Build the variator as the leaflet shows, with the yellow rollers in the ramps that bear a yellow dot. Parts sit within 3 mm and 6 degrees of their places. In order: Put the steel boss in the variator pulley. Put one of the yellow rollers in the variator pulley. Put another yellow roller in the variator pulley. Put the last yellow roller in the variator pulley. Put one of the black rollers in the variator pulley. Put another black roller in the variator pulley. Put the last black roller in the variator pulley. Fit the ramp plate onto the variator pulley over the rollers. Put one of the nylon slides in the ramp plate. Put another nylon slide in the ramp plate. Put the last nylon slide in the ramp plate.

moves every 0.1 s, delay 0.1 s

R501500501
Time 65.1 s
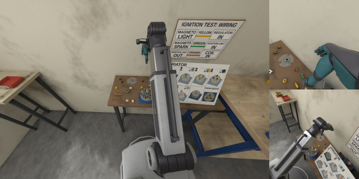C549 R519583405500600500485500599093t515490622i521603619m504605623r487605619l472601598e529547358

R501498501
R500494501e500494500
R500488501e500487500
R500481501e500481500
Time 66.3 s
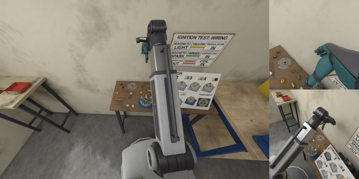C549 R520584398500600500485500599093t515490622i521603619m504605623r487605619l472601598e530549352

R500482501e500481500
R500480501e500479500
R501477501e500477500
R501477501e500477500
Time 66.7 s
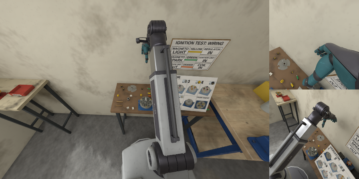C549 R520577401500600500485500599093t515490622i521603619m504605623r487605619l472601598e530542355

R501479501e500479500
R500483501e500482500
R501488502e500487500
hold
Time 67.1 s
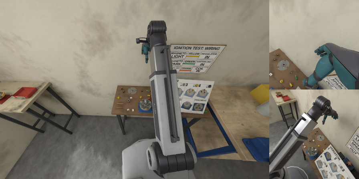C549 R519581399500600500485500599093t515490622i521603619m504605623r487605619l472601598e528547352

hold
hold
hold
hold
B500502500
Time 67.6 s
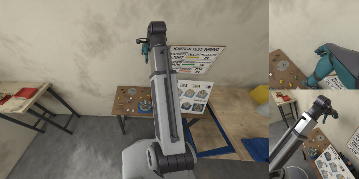C549 R518586398500600500484500599093t515490622i521603619m504605623r487605619l472601598e528551352

B500509500
B501519500
R497500500 B501529500
B501539499
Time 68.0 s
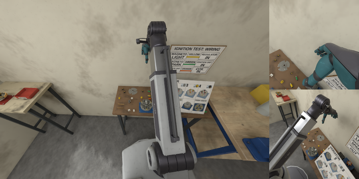C549 R517582398500600500485500599093t515490622i521603619m504605623r487605619l472601598e526547352

B502547499
B502554499
B502559499
B502562500
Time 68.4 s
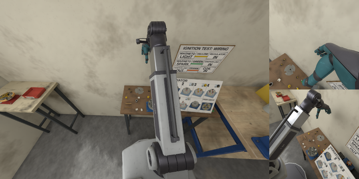C549 R508582402500600500485500599093t515490622i521603619m504605623r487605619l472601598e514547355

B503563500
B503563499
B502561499
B502556499
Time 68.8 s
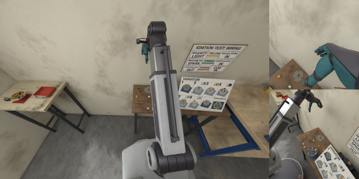C549 R516586401500600500486500599093t515490622i521603619m504605623r487605619l472601598e526550354

B502550499
B501543500
B501534500
B501523499
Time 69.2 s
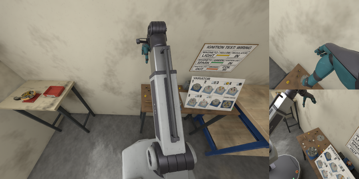C548 R515583401500600500485500599093t515490622i521603619m504605623r487605619l472601598e524548355

B500512500
B500507500
B499510500
B498519500
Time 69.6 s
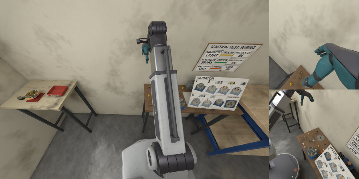C548 R522583402500600500486500599093t515490622i521603619m504605623r487605619l472601598e531548355

B498529500
B497538500
B496546500
B495552500
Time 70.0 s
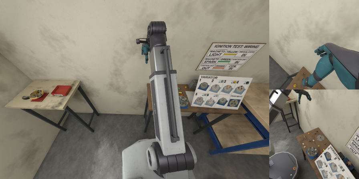C549 R515584400500600500486500599093t515490622i521603619m504605623r487605619l472601598e524548354

B495555500
B495557499
B495558499
B496555500
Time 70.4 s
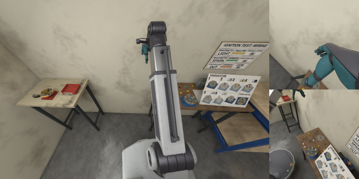C548 R516584399500600500485500599093t515490622i521603619m504605623r487605619l472601598e526549353

B496551500
B496545500
B496538500
B497528500
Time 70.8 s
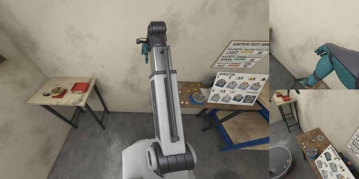C549 R515582401500600500485500599093t515490622i521603619m504605623r487605619l472601598e524547354

B499518500
hold
hold
hold
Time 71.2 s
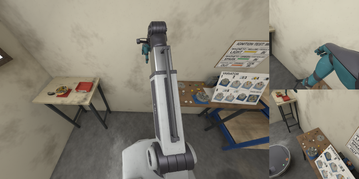C548 R519582402500600500485500599093t515490622i521603619m504605623r487605619l472601598e530547355

hold
hold
hold
hold
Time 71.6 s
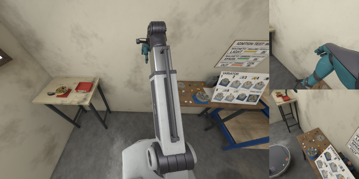C548 R519582401500600500485500599093t515490622i521603619m504605623r487605619l472601598e529547355

hold
Ri499500500m500494501r500499500
Ri497500500m500474499r500482503l500494503
Ri495500500m501446484r501452496l501474507
Rm502441468r502437476l507445495
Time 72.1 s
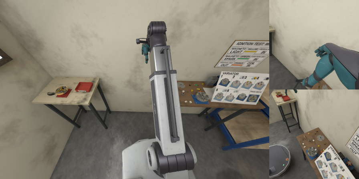C548 R519582401500600500485500599086t515490622i518603619m504579622r488586622l472594602e529547355

Ri497500500m502458466r503447462l509441475
Rr503471462l508458467
Rm501495490r501490482l504483476
Rr501498495l503495489
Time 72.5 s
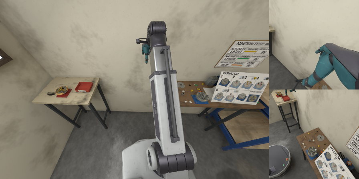C548 R519582401500600500485500599065t515490622i516603619m506537588r491533582l480534575e529547355

R503502501t500502500i500499501r500499495l502499495
R513511500t500505500i500496501l501499497
R526521500t500509500i500493502r500499496
R539531499t500510500i500490503
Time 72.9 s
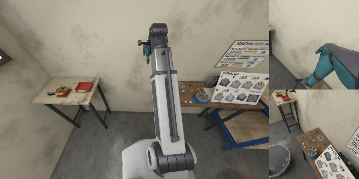C548 R524587401500600500485500599058t515495622i516599620m506537587r491532579l482532570e534551354

R547537499t500511500i500493502
R550539499t500511500i500494502
R551539499t500511500i500493501
R551539498t500509500i499491501
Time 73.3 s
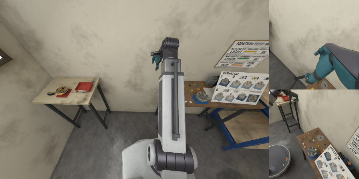C548 R542601400499600500485500599043t515506622i516592622m506537587r491531579l482532570e546562353

R550539498t500507500i499489501
R550539498t500505500i500491501
R550539499t500504500i500492500
R551539499t500504500i500494500
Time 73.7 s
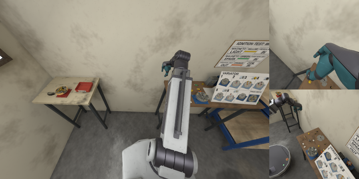C548 R564618399499600500485500599028t515515622i515580623m506537587r491531579l482532570e563576351

R550539498t500505500i500493500
R550539498t500507500i500497500
R550539499t500500499i500495500r500500499
R550539499t501514496i502480496m500499497r500499496l501500498
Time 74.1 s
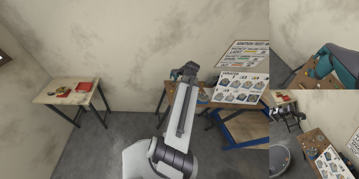C548 R588637398499600500485500599018t515521622i515573623m506537587r491531579l482532570e585593350

R550540498t500499500i500499500m500500499r500500499l500500501
R549540498t500500501i500501500l500500501
R549540499499500499500t499496502i499510502m500500501
R548539499
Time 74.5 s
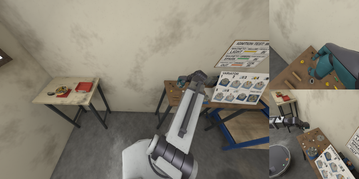C548 R607652397499600500485500599014t515523622i516568623m506537586r491531578l482532570e599604350

R545538499t500501500
R535532499
R524524500
R511512500
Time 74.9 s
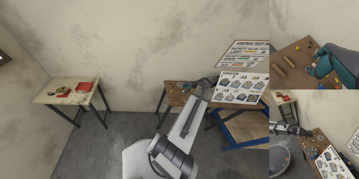C548 R626669397499600500484500599015t515524622i515571623m506536587r491532578l482532570e617618352

hold
hold
R500500501
R500500501
hold
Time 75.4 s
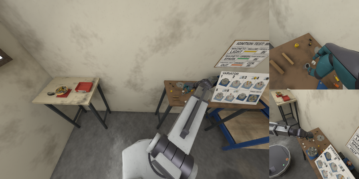C548 R626669396500600500485500599015t515524622i515571623m506536587r491532578l482532570e618619352

hold
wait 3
R499500502
hold
hold
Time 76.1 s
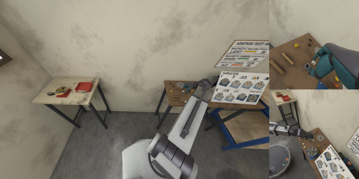C548 R626669397500600499485500599015t515524622i515571623m506536587r491532578l482532570e618619352

hold
R504509503
R509517505
R507513504
hold
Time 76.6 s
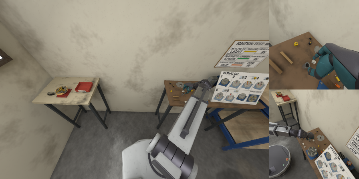C548 R628673398500600499485500599015t515524622i515571623m506536587r491532578l482532570e620622353

hold
hold
hold
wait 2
R498509499500500501500
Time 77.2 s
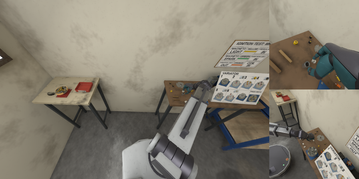C548 R629674398500600499485500599015t515524622i515571623m506536587r491532578l482532570e620623353

R495518498
R495517499501500500500
R496512500
R498506500
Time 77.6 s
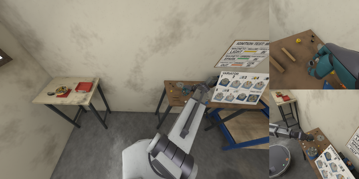C548 R627680397499600501485499599015t515524622i515571623m506536587r491532578l482532570e619628352

hold
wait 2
Rt500504500i500493499
Rt500505500i500492499
Rt500505500
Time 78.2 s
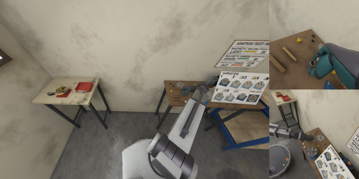C548 R627681397499600500485499599014t515524622i515570623m506536587r491532578l482532570e619629352

Rt500505500i500498500
Rt500501500i500503501
Rt500504499i500499500m500500499r500499498l501500500
Rt501507498i501495499m500498496r500499496l502499497
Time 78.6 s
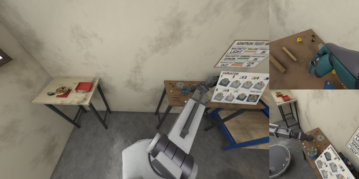C548 R627681397499600500485499599007t515529622i515566623m506536587r491532578l482532570e619629352

Rt501509498i501492499l502499496
Rm500498496r500499496
Rt500507498i501493499m500498496r500499496l502499496
Rm500498496r500499496l501499496
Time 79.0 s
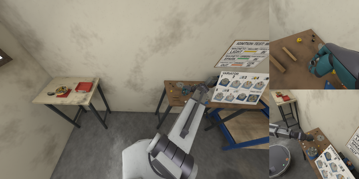C548 R627681397499600500485499599003t515531622i516565623m506534582r491530575l483531566e619629352

Rm500499496r500499496
Rt501508498m500499496r500499496l501500498
R501492502m500499496r500499496l501501498
R504477503
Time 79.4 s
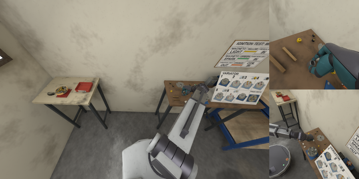C548 R627681397499600500485499599003t515530622i516564623m507533577r491529571l483530562e619628352

R513463507m500500497r500499496l500501499
R524453512
R528457514t501507498i500495499r500500497
R526471513499500500500t501506498i500496499r500501498
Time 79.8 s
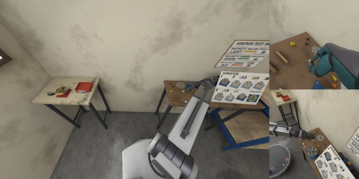C548 R633666400499600500485499599003t515530622i516564623m507532574r492528568l483531560e624617355

R518485509m500501501l501500501
R508494504l501500502
R501499501t501508498i500495499
Ri501494499m500500499r500500498l501500501
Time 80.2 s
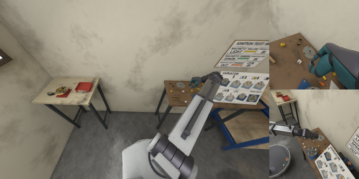C548 R641658403499600500485500599003t515530622i515564623m507533575r492529568l483531560e631609359

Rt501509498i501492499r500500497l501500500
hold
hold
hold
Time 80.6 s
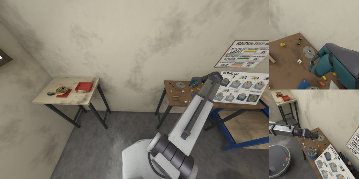C548 R641658403499600500485500599003t515530622i515564622m507533574r492529567l483531559e631610359

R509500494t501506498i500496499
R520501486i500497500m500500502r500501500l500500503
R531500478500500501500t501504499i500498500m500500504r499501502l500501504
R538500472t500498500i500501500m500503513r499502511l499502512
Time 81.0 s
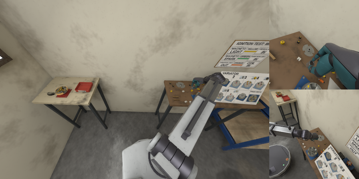C549 R647658399499600500485500599000t516535621i516562622m507533575r492529567l483531560e639610354

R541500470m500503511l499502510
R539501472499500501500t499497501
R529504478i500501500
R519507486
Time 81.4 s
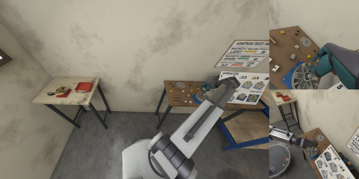C548 R663659386497600500485500599003t515531622i516563622m507536586r491531578l482532570e653610345

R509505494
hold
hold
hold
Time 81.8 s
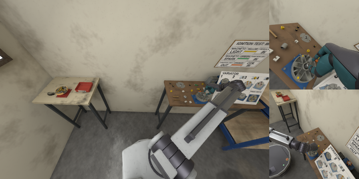C548 R667660384497600499485500599003t515531622i516564622m507536586r491531578l482532570e655611344

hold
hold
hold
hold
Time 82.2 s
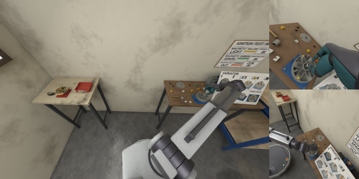C548 R667660384497600499485500599003t515531622i516564622m507536586r491531578l482532570e655611344

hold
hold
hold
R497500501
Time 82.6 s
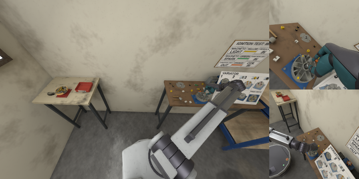C548 R667660384497600499485500599003t515531622i516564622m507536586r491531578l482532570e655611344

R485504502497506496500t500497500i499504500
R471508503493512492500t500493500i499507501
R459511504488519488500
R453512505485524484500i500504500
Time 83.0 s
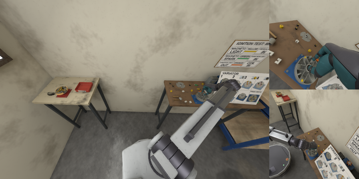C548 R659663384504600492497508600010t515527622i515568623m507536586r491531578l482532570e637612347

R451512506484527481500
R454512506484527481500
R457512506484527481500
R459512506483527481500
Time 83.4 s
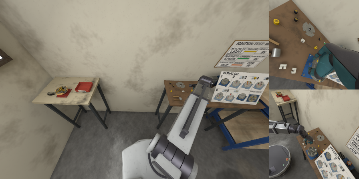C548 R640668385521591464540526588014t515524622i515571623m507536586r491531578l482532570e604616359

R461512506483528481500
R463512506483528481500
R467512506484527482500
R471513506485526483500
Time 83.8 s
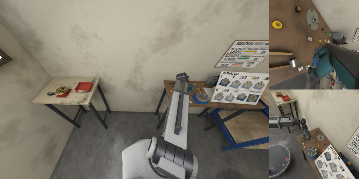C548 R624673385523573435578527557014t515524622i515571623m507536586r491531578l482532570e582627380

R479512505487521486500
R488510503490515490500
R495506502494508495500
hold
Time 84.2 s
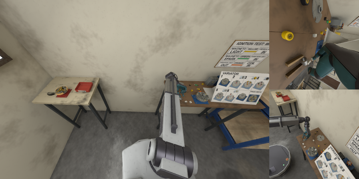C549 R616677386515558420594517530014t515524622i515571623m507536586r491531578l482532570e577637393

hold
hold
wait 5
R500501500
hold
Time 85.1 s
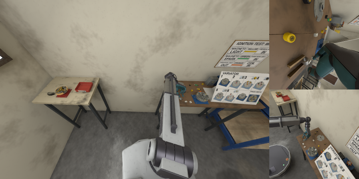C549 R616677386515557419594517529014t515524622i515571623m507536586r491531578l482532570e577637393

hold
hold
R500509500499500503500
R500517499497499506500
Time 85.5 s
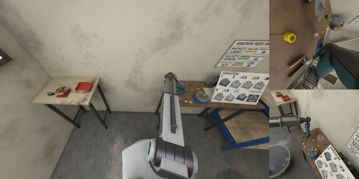C549 R616677386514557419594518529014t515524622i515571623m507536586r491531578l482532570e577637393

R500517500
R499512500
R499506501
hold
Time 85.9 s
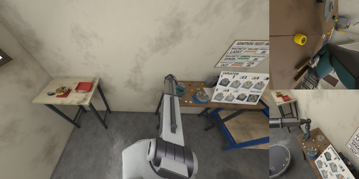C549 R616684385512555418593523529014t515524622i515571623m507536586r491531578l482532570e578642393

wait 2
Rt500504500i500493499
Rt500506500
hold
Rt500504500i500501500
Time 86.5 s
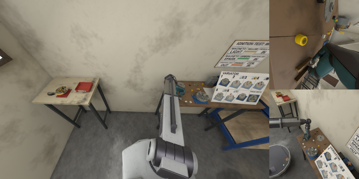C549 R616684385512555418593523529009t515527622i515566623m507536586r491531578l482532570e578642393

Rt500503499i500499500m500500499r500500499l501500500
R500500500t501505498i501496499m500499496r500499496l501499497
Rt501502499i501497500m500498496l501499496
Rt500502499i500496499m500498496r500499496
